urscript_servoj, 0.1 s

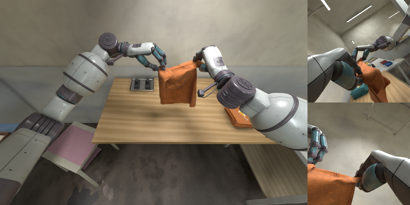R joints 56 61 -42 132 163 50 -102, 719 -209 383, 84 12 -53, 52 8 85, 0, tips 21 50 153, 31 63 155, 6 62 155. L joints 73 29 -38 91 118 -67 -56, 705 -32 353, -6 -67 -74, 7 74 -67, 1, tips 21 -48 153, 30 -71 155, 6 -69 154. Torso joints 489. Base. Head 0 48. Camera 189 0 672, 67 0 -74, 0 -100 0
servoj([0.9708, 1.0642, -0.7388, 2.3119, 2.8425, 0.8717, -1.7828]) # right
rq_move(255) # right
set_thumb([0.021, 0.050, 0.153]) # right
set_index([0.031, 0.063, 0.155]) # right
set_middle([0.006, 0.062, 0.155]) # right
servoj([1.2753, 0.5103, -0.6719, 1.5880, 2.0601, -1.1671, -0.9814]) # left
rq_move(252) # left
set_thumb([0.021, -0.048, 0.153]) # left
set_index([0.030, -0.071, 0.155]) # left
set_middle([0.006, -0.069, 0.154]) # left
set_torso([0.489])
set_base([0.000, 0.000, 0.0000])
set_head([0.0002, 0.8369])

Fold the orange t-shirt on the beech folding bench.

servoj([0.9714, 1.0648, -0.7389, 2.3120, 2.8435, 0.8719, -1.7838]) # right
set_thumb([0.024, 0.077, 0.141]) # right
set_index([0.029, 0.046, 0.147]) # right
set_middle([0.007, 0.052, 0.150]) # right
servoj([1.2725, 0.5170, -0.6659, 1.5877, 2.0649, -1.1752, -0.9844]) # left
rq_move(255) # left
set_thumb([0.022, -0.055, 0.151]) # left
set_index([0.029, -0.064, 0.152]) # left
set_middle([0.006, -0.067, 0.153]) # left
